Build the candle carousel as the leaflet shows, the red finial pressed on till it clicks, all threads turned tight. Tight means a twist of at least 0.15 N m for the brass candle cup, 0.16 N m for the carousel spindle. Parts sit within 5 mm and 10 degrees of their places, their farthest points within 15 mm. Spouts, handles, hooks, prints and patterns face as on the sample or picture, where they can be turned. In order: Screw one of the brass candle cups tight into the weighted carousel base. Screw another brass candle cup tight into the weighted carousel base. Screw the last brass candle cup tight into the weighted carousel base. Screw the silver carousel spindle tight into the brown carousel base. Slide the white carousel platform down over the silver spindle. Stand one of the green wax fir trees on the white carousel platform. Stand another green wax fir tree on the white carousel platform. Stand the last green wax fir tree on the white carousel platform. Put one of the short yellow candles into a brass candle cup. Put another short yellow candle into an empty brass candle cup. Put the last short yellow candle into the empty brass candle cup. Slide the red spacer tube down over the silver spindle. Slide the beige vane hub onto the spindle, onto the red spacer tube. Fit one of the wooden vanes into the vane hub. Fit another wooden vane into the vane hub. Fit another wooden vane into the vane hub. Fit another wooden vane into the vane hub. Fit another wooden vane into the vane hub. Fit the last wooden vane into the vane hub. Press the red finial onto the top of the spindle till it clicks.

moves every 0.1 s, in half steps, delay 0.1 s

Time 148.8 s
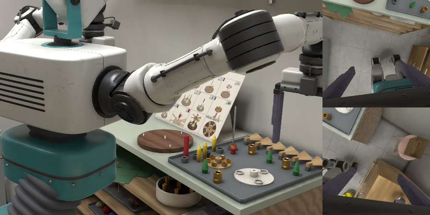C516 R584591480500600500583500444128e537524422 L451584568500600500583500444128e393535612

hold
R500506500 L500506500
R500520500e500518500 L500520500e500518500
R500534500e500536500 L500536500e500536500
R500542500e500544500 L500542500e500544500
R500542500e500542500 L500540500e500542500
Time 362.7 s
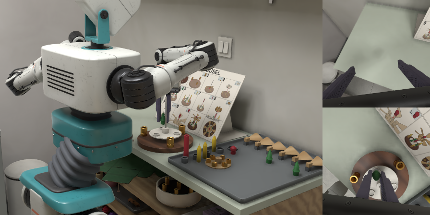C516 R504639670500600500597500476024e536559603 L429619734524587544588500452128e354604685

hold
R502506500
R502512498
R500512498
R500510500
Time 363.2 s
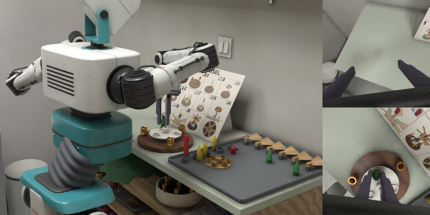C516 R504641670500600500597500476024e537561603 L429619734524587544588500452128e354604685

R500512500
R500510500
hold
hold
R500500500
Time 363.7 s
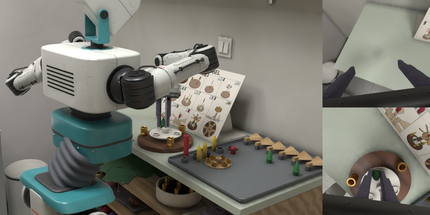C516 R504643670500600500597500476024e537562603 L429619734524587544588500452128e354604685

hold
R500500500500500500510
hold
hold
hold
hold
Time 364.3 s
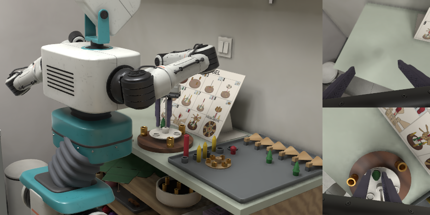C516 R504643670500600500597500476034e537562603 L429619734524587544588500452128e354604685

hold
R500498500
R500488500
R500474500e496480500
R500460500
R498450500
R500430500
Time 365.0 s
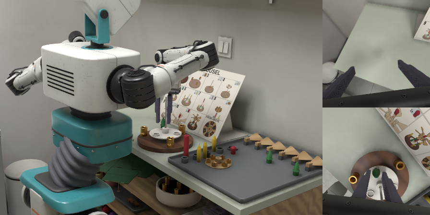C516 R504638670500600500597500476034e536558603 L429619734524587544588500452128e354604685

R502414500
R506404496498502500500e491454489
R513404491498504500500e493450482
R531412480500508500500
R550428469500514500504
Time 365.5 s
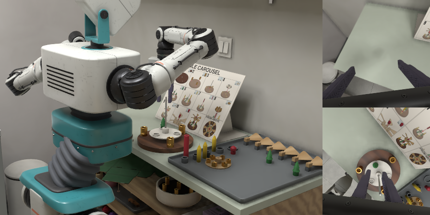C516 R506614669500600500597500475034e535547600 L428619734524587544588500452128e354604685

R568458458500518500500
R579484451500520500500
R583508447498522500500e546500439
R583522447498522500500e543506441
R583528449500522500500e542514439
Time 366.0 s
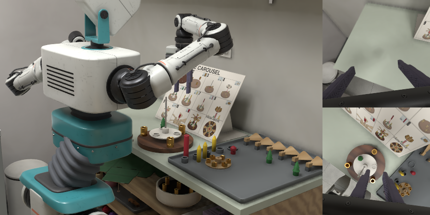C516 R527605655500600500590500457038e548543582 L429619734524587544588500452128e354604685

R581530449500522500500e538518440
R581532449498520500500e533518442
R581530449498520500500e529520442
R583530449500522500500e525518442
R583530449500522498500
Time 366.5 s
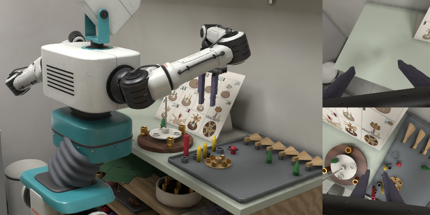C516 R550613641499600500579500439038e557549565 L429619734524587544588500452128e354605685

R581530449500522498500
R581530449500522500500
R581528449500522500500
R581528447498520498500e508514459
R581530447498520498500e506512466
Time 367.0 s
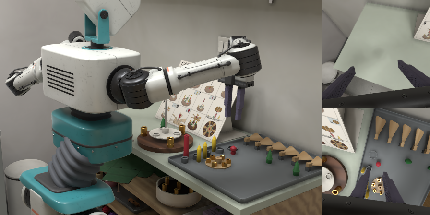C516 R570621628499600500566501425038e561554553 L429619734524587544588500452128e354604685

R583528451500522500500e506518470
R583530449500522500500e504518472
R579532449500520498500
R566542460500518498500
R550552471500514498500
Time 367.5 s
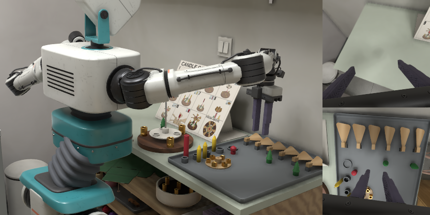C516 R595630613499600500548500412038e563560545 L429619734524587544588500452128e354604685

R527546484
R508534496
R500518500
R500504500500500500500
hold
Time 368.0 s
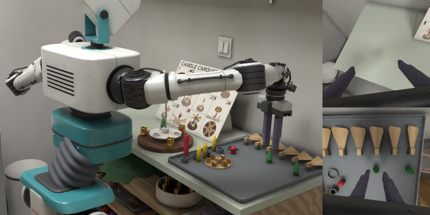C516 R600640610500600500544500410038e563564544 L429619734524587544588500452128e354604685

hold
hold
hold
R500514500
R500530500
R498546500
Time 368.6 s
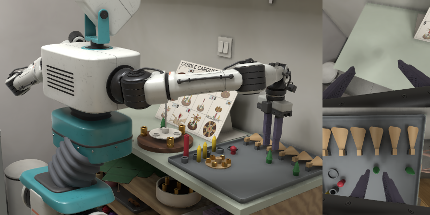C516 R600642610500600500544500410038e563565545 L428619734524587544588500452128e354604685

R498552500
R500544500e500514502
R502528500e500502506
R500514500e500500504
Re500504498
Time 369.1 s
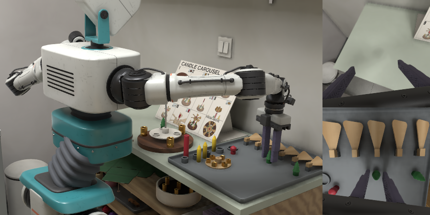C516 R600653610500600500544500410038e564568546 L429619734524587544588500452128e354604685

hold
R500500500500500500497
hold
hold
R500498500500500500497
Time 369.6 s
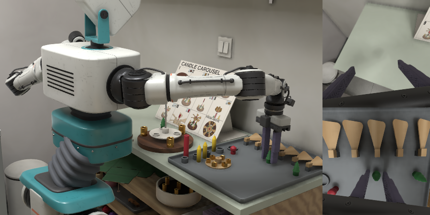C516 R599653610500600500544500410035e564569546 L429619734524587544588500452128e354604685

hold
R500500500500500500497
hold
R500500500500500500497
hold
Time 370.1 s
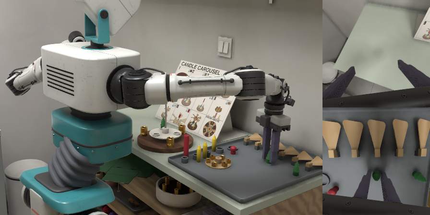C516 R599653610500600500544500410029e564569546 L429619734524587544588500452128e354604685

R500500500500500500497
hold
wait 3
R500486500
R500470500
R498450502
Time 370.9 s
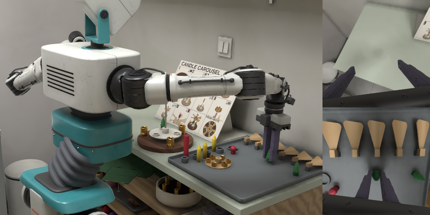C516 R600650610500600500544500410024e564569545 L429619734524587544588500452128e354604685

R492438502
R477424513500502500500e494462494
R457420523500504500500
R436438536500504500500
R421462545500504500500
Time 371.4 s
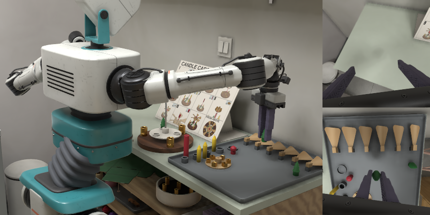C516 R590631615500600500542500409024e562559545 L428619734524587544588500452128e354604685

R413482547498506502500e495480524
R409492550500506502500e496482530
R407498552500506500500e494484536
R407498550500506500500
R409496550500506502500
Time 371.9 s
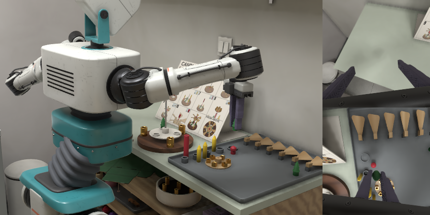C516 R568628627501600500537499407024e561555551 L429619734524587544588500452128e354604685

R409496552
R409498552500504502500e485486555
R407498550500506500500e482486559
R407496550502506500500e478488561
R409498552502506502500e474490564
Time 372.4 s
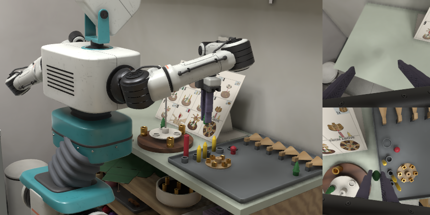C516 R542627641501600499533499406024e558552567 L429619734524587544588500452128e354604685

R411502551500506502500e470492566
R413510547500506502500e468498566
R430536536e475512554
R453558525502502500500
R479556513
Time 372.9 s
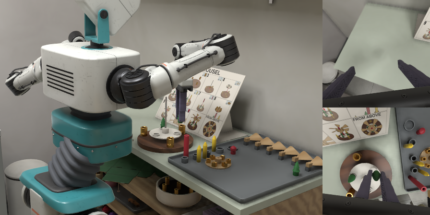C516 R519634654500600500528500404024e549553587 L428619734524587544588500452128e354604685

R494538504
R500520500
hold
R500500500
hold
R500500500
R500506500
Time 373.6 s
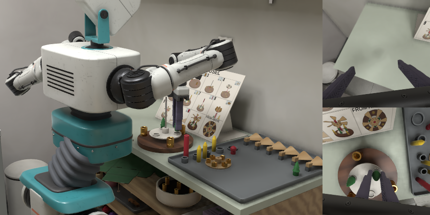C516 R518639654500600500528500404024e549555588 L429619734524587544588500452128e354604685

R500512500498500500500
R498512500
R498512500
R500510500
R502510500
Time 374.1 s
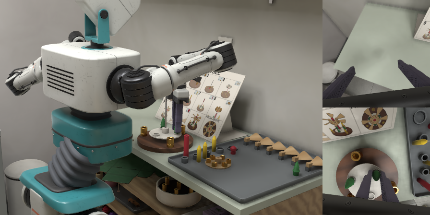C516 R518643654500600499528499404024e549557589 L429619734524587544588500452128e354604685

hold
hold
hold
hold
R500500500500500500510
hold
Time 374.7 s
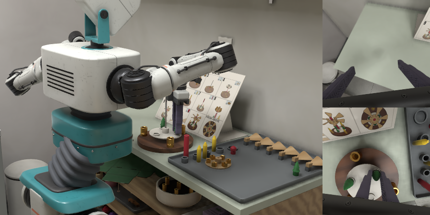C516 R518643654500600499528499404024e549558589 L429619734524587544588500452128e354604685

hold
hold
hold
hold
R500492500
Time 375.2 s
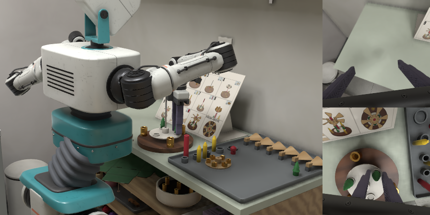C516 R518643654500600499528499404034e549558589 L429619734524587544588500452128e354604685

R500480500
R500464500
R500452498
R513442489500502500500e503466478
R535434476500506500500e512462459
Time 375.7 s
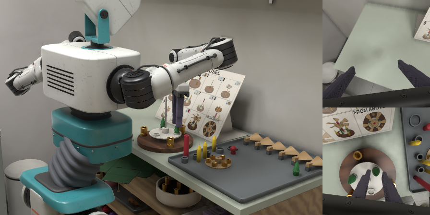C516 R518634654500600500528500404034e549554587 L429619734524587544588500452128e354604685

R556448461500508500503e523474445
R573476448500510500500e532492432
R583498441498512500500e534504426
R586506439498514500500e530508426
R586506439500514500500e526512426
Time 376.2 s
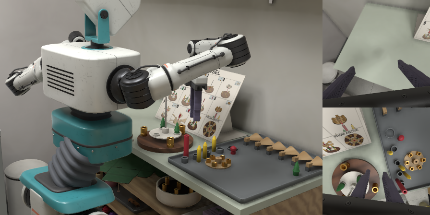C516 R537626641500600500519500402037e555549571 L429619734524587544588500452128e354604685

R587506441500514500500e520510429
R586508439498514500500
R585506441498512500500
R585506441500512498500
R586506439500514498500
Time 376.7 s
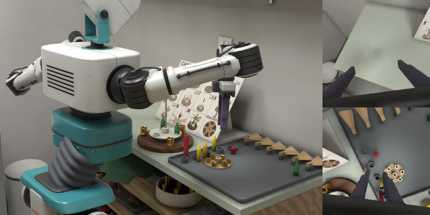C516 R563628622500600500504500400037e561554547 L429619734524587544588500452128e354604685

R586506439500514500500e501508448
R585506441500512500500
R585506441498512498500
R584508439498514498500
R586506439500514498500
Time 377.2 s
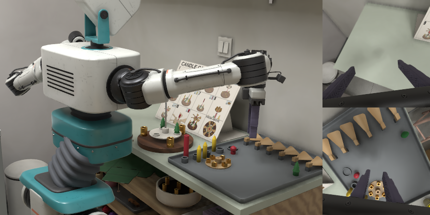C516 R584629607499600500493500400037e561557537 L429619734524587544588500452128e354604685

R586504439500514500500e499508480
R585506441500512500500e499504488
R585506441500512498500
R579516445500512498500
R567530454500512498500
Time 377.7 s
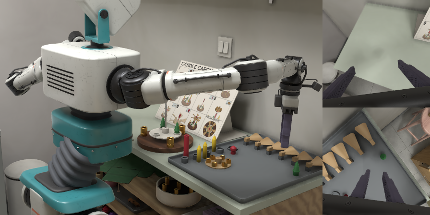C516 R608631590499600500480500402037e561560531 L429619734524587544588500452128e354604685

R546540469
R521538487498502498500
R504526498
hold
R500502500
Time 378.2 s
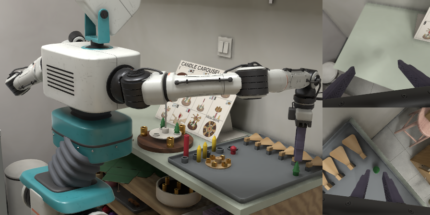C516 R616640584500600500476500403037e562565533 L429619734524587544588500452128e354604685

hold
hold
R500514502
R500530502
R500544500
R500550500e502514506
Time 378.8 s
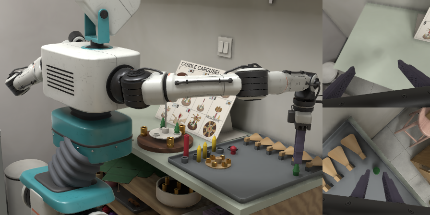C516 R616644585500600500476500403037e563567533 L429619734524587544588500452128e354604685

R500544500e500510504
R500528500
R500514500
hold
hold
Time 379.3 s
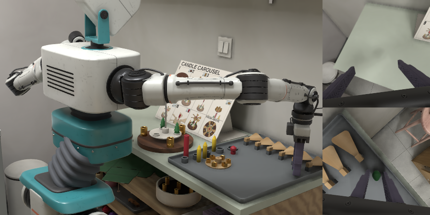C516 R616653585500600500476500403037e563569535 L429619734524587544588500452128e354604685

R500498500500500500497
hold
hold
hold
R500500500500502500497
hold
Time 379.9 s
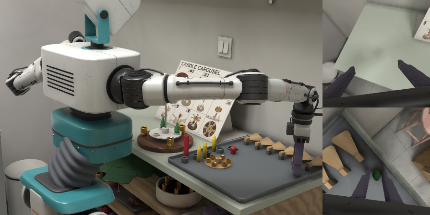C516 R616653585500600500476500403031e563569535 L429619734524587544588500452128e354604685

R500500500500500500497
hold
R500500500500500500497
hold
R500500500500500500497
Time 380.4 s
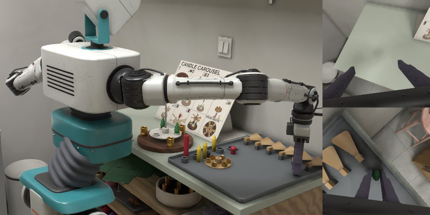C516 R616653585500600500476500403024e563569535 L429619734524587544588500452128e354604685

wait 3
R500486500
R500470500
R498450500
R490436505
R469428518500498500500
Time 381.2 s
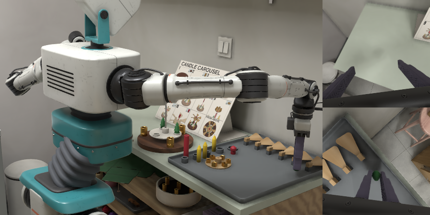C516 R616646585500600500476500403024e563567533 L429619734524587544588500452128e354604685

R448430529e491464483
R428446538500496500500e491466485
R415464547
R411472549500496502500
R411470549500496502500
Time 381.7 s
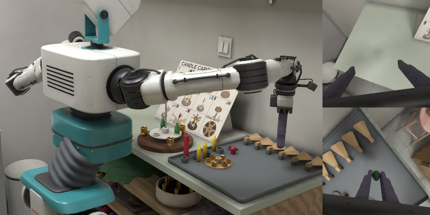C516 R600630593501600500478500402024e561559529 L428619734524587544588500452128e354604685

R409472550500496502500
R409472552500496502500e499478522
R411472549500496502500e498474526
R411472549500496502500e498474532
R411472549500496502500e498476538
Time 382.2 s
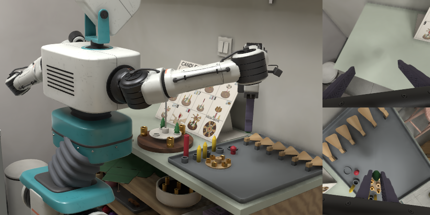C516 R573621608501600500482500402024e560552536 L429619734524587544588500452128e354604685

R411472549500496502500e497474542
R411472549500496502500e495476546
R411472551502496502500e491472553
R411472549502496500500
R411470549500496500500
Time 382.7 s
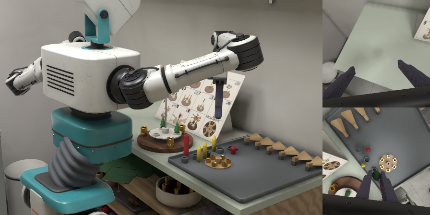C516 R550614621500600500485500401024e559546546 L429619734524587544588500452128e354604685

R411472549500496502500
R411472549500496502500e474470564
R411472549e468468566
R411472549500496502500e464472566
R411472549
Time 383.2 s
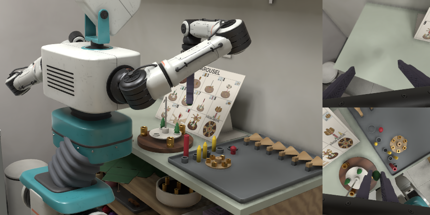C516 R525606635500600499489500401024e552537565 L429619734524587544588500452128e354604685

R411474549502496500500
R411486549502496500500
R419508545502496500500
R446550531e477510545
R475586516500498502500e496526532
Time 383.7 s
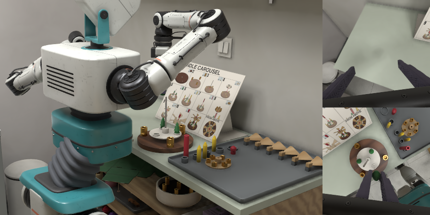C516 R501602648501600500493500400024e540533584 L428619734524587544588500452128e354604685

R492604504
R500606500
R500600500
R500590500
R500566500
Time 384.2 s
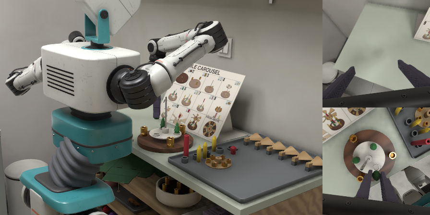C516 R498629650500600499493499400024e541543592 L429619734524587544588500452128e354604685

R502542500e500512506
R500520500
hold
hold
hold
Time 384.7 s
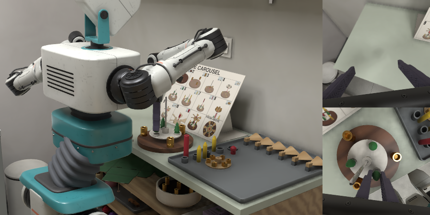C516 R498639650500600500493500400024e541547594 L429619734524587544588500452128e354604685

R502504500
R502512498
R500514498
R500512500
R500510500
R500510500
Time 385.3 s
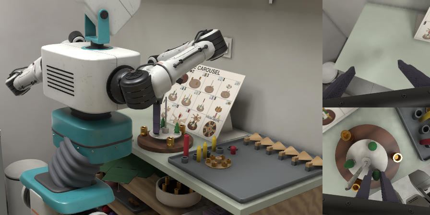C516 R498642650500600500493500400024e541549594 L429619734524587544588500452128e354604685

hold
hold
hold
hold
R500500500500500500510
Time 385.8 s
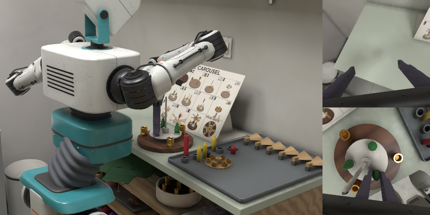C516 R498643650500600500493500400024e541549595 L429619734524587544588500452128e354604685

hold
hold
hold
hold
hold
R500494500
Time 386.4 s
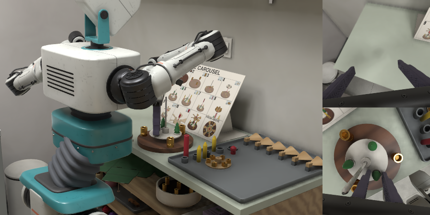C516 R498643650500600500493500400034e541549595 L429619734524587544588500452128e354604685

R500480500
R500464500
R500454500
R499442488
R498432468
